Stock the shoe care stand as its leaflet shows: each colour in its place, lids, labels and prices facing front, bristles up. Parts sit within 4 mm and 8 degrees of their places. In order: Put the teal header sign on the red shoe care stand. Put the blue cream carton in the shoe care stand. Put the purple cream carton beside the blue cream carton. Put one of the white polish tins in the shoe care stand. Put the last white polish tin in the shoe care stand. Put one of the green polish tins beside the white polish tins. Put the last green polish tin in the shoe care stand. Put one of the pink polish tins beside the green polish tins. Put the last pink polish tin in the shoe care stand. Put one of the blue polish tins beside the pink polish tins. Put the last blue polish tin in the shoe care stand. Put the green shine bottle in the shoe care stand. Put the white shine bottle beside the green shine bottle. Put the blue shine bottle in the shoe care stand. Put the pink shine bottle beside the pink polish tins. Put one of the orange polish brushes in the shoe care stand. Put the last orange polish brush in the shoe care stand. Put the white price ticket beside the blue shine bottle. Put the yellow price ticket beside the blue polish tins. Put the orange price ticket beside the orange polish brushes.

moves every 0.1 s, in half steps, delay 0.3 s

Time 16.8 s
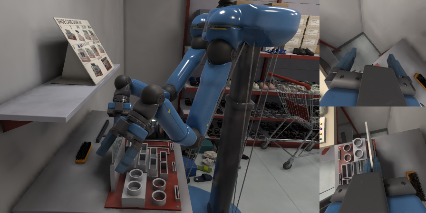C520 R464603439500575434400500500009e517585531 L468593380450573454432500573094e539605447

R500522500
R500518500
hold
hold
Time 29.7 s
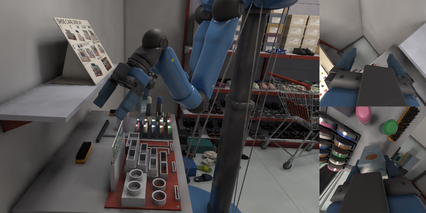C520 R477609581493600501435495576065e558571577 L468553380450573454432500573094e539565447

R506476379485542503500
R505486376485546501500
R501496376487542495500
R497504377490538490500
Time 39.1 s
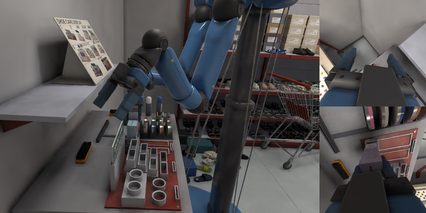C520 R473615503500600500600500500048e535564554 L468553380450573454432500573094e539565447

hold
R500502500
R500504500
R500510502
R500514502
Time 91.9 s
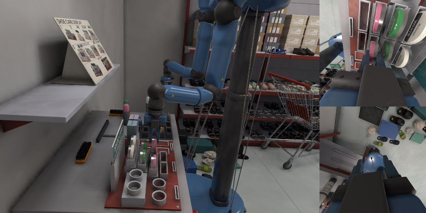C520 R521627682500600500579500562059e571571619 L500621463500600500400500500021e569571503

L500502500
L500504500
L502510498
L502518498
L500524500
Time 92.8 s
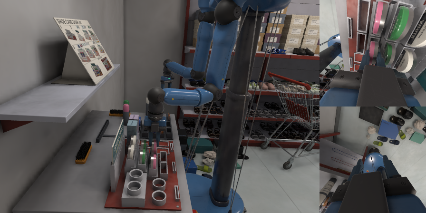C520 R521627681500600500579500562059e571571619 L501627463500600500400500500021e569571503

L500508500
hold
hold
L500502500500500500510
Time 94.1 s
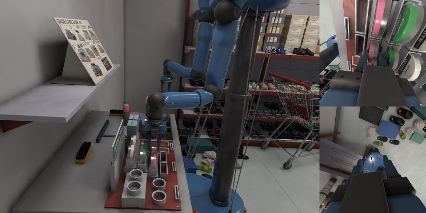C520 R521627681500600500579500562059e571571619 L500630463500600500400500500031e569571503

L494430538500500500503
L491446565
L488470589
L487492605
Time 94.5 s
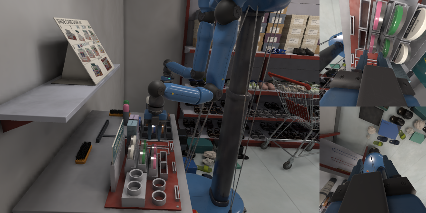C520 R521627681500600500579500562059e571571619 L500615467500600500400500500031e570571504

L489512614502500500500
L491526615
L495534615508500500500
L501536616514500501500
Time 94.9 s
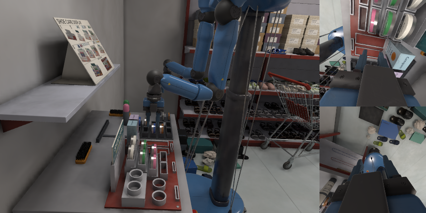C520 R521627682500600500579500562059e571571619 L497612489500600500400500500034e573571506

L504538613514500501500
L509542608510500500500
L512540594506500499500
L510530571
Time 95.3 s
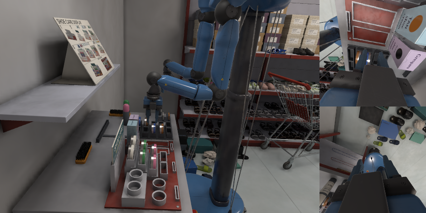C520 R521627681500600500579500562059e571571619 L497619511500600505400500500034e576571506

L506520542
L503510517
hold
hold
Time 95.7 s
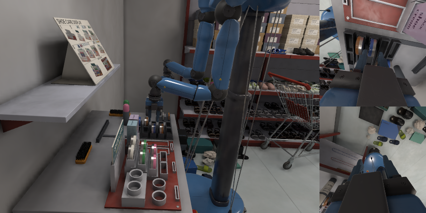C520 R521627682500600500579500562059e571571619 L499626530500600508400500500034e576571506

L500520500
L502538500
L502540500
L500532500500500500478
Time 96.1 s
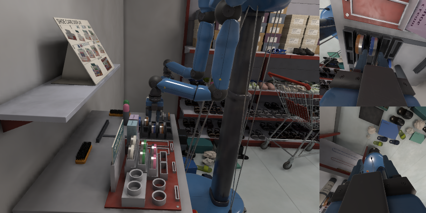C520 R521627681500600500579500562059e571571619 L499628531500600509400500500034e576571506

L498516500
L500504498
hold
hold
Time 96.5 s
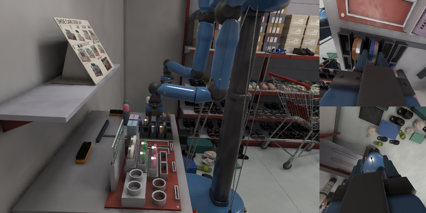C520 R521627682500600500579500562059e571571619 L499635531500600509400500500034e576571506

hold
L500496500
L500480500
L500464500
L500456500
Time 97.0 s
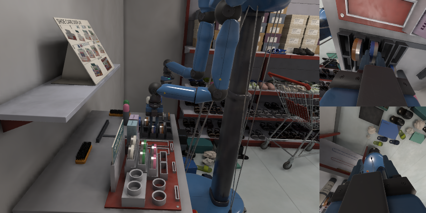C520 R521627682500600500579500562059e571571619 L499635530500600509400500500021e576571506

L498452498
L493444482500500502500
L487436463499500504500
L478432436499500506500
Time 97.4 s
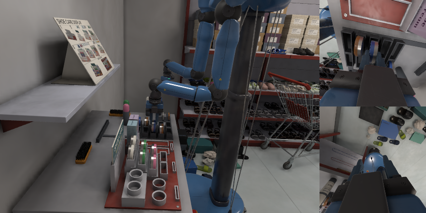C520 R521627681500600500579500562059e571571619 L499629530500600509400500500021e577571506

L473434413498500508500
L474444397496500509500
L478452387494500509500
L487462381492500509500
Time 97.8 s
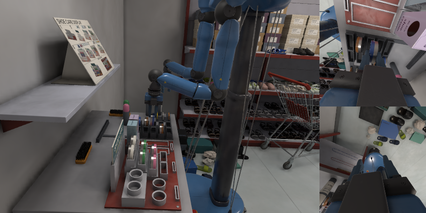C520 R521627682500600500579500562059e571571619 L496615522497600509400497500021e576571506

L498472379493500507500
L512482378491500504500
L526492379489498502500
L540502382490498500500
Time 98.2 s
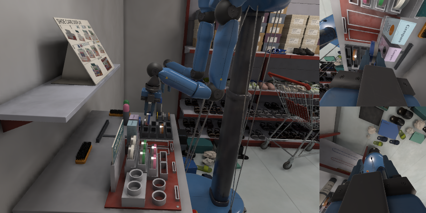C520 R521627681500600500579500562059e571571619 L492603495489599505401489500021e572571506

L552510386491500496500
L562520392493500493500
L563526398496498489500
L551536408498498487500
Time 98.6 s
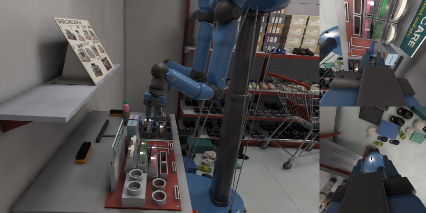C520 R521627681500600500579500562059e571571619 L498602468488599499401488500021e571571504

L534550423503500486500
L517568448504500491500
L506576473503500495500
L500564490
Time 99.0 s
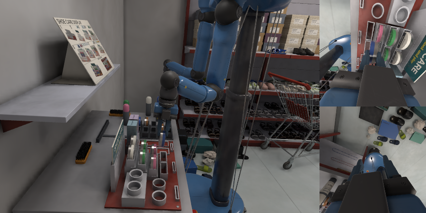C520 R521627682500600500579500562059e571571619 L511609447496600498400496500021e568571500

L500542498
L500520500
L500506500
hold
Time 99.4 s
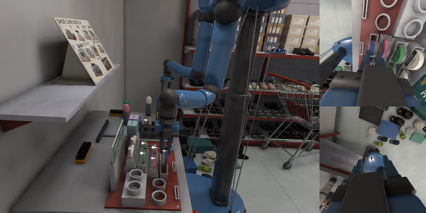C520 R521627681500600500579500562059e571571619 L512623441500600501400500500021e567571499

hold
L502502500
L502506500
L502514500
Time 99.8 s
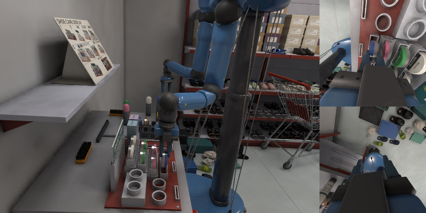C520 R521627682500600500579500562059e571571619 L512625441500600500400500500021e567571499

L500522500
L500528500
L500528500
L500526500
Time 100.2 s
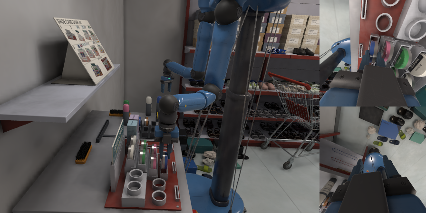C520 R521627682500600500579500562059e571571619 L512628441500600500400500500021e568571499

L500522500
L500512500
hold
hold
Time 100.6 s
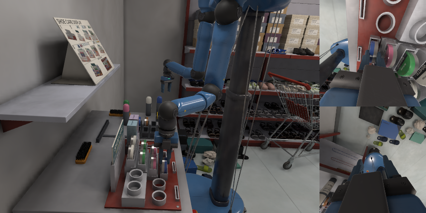C520 R521627681500600500579500562059e571571619 L512634441500600500400500500021e568571499

L502502502500500500510
hold
hold
hold
hold
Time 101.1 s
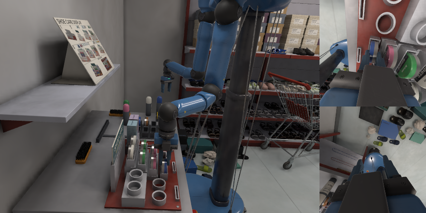C520 R521627681500600500579500562059e571571619 L512635441500600500400500500021e568571499

hold
L500486500
L500466500
L497444505
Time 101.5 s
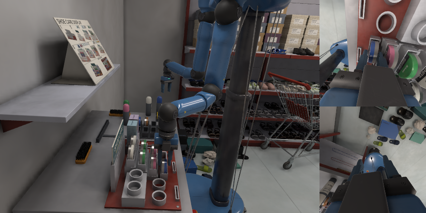C520 R521627682500600500579500562059e571571619 L512635441500600500400500500031e568571499

L491426515
L482422537500500498503
L470434567
L463456593502500498500
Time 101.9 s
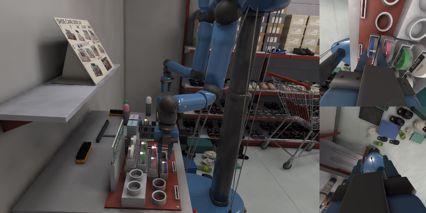C520 R521627681500600500579500562059e571571619 L512626442500600500400500500031e568571499

L462476609504500499500
L464492617506500499500
L468504620510500500500
L472510621512500500500
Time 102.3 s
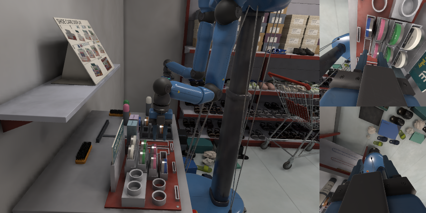C520 R521627682500600500579500562059e571571619 L504613462501600501400501500034e569571503

L477514624513500498500
L479516626515500499500
L481516627516500501500
L481514627518500502500
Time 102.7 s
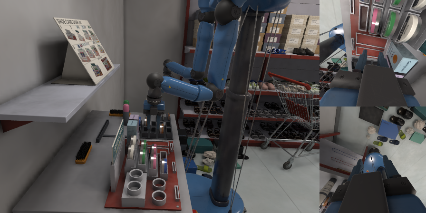C520 R521627682500600500579500562059e571571619 L498614485501600507400501500034e572571505

L479514626522500500500
L469514624522500500500
L456516620522500502500
L445522611518498504500
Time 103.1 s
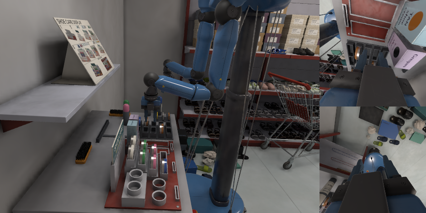C520 R521627682500600500579500562059e571571619 L493617516502598520400502500034e571571506

L440528604512498502500
L445528591508500502500
L460524569
L477516542
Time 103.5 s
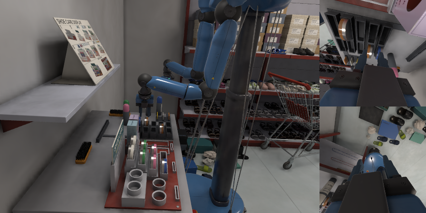C520 R521627681500600500579500562059e571571619 L482622541500595532400500500034e561570509

L490506518
hold
hold
hold
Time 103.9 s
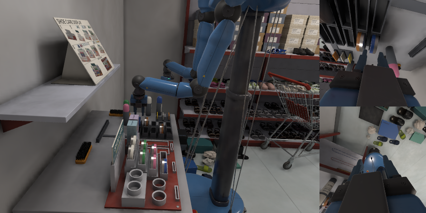C520 R521627682500600500579500562059e571571619 L476626551500594533400500500034e554569512

L500524500
L500544500
L500544500
L498534500500500500478
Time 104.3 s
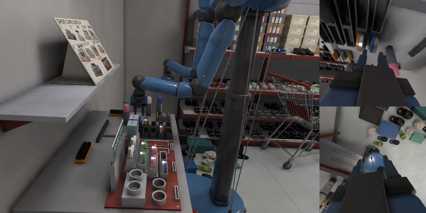C520 R521627681500600500579500562059e571571619 L476628551500594533400500500034e554569512

L500520500
hold
hold
hold
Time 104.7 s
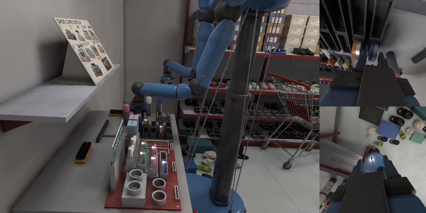C520 R521627682500600500579500562059e571571619 L476636551500594533400500500034e553568512

hold
L500496500
L500480498
L500464498
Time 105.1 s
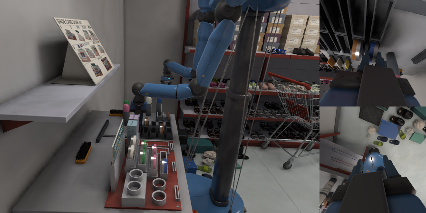C520 R521627682500600500579500562059e571571619 L476636551500594533400500500021e553568512

L500456500
L500450500
L499438494502500502500
L499426484503500507500
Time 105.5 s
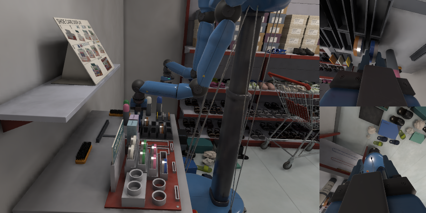C520 R521627681500600500579500562059e571571619 L476629551500594533400500500021e553569512

L498416461504500511500
L499410436505500515500
L502416419504500519500
L505428405502500521500
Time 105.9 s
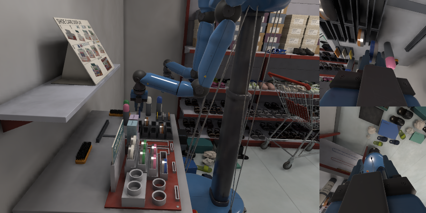C520 R521627682500600500579500562059e571571619 L476615548496594535400496500021e555569511

L509440396498500520500
L512450392496500520500
L516458389494500519500
L521466386490498518500
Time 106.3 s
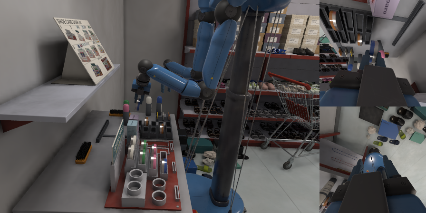C520 R521627681500600500579500562059e571571619 L476598529482591537402481500021e561570507

L526474383487498516500
L530480382485498513500
L536488381484496509500
L542498382481496504500
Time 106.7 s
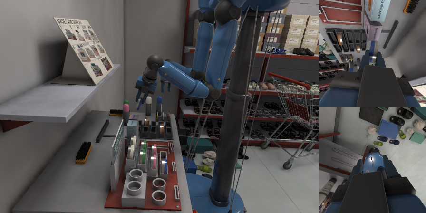C520 R521627682500600500579500562059e571571619 L481588501467590530406466501021e569571504

L550508386480496500500
L555518389480496496500
L562536396484496489500
L567554409489494484500
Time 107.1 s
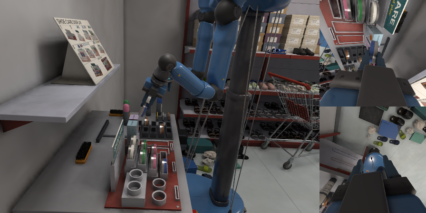C520 R521627681500600500579500562059e571571619 L489587478463591520408461503021e571571504

L566572438496496477500
L560588467504498470500
L545596501513498468500
L529596526518498469500
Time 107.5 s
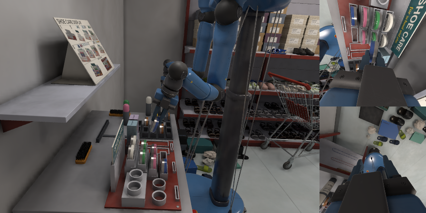C520 R521627681500600500579500562059e571571619 L505598456473596510404473503021e572571504

L514578533518500473500
L504556529514500480500
L501540516508500489500
L501530504
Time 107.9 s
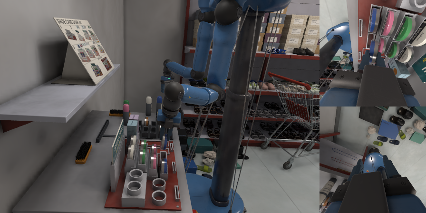C520 R521627681500600500579500562059e571571619 L512616459493598520400493500021e572571504

L500516500
hold
hold
hold
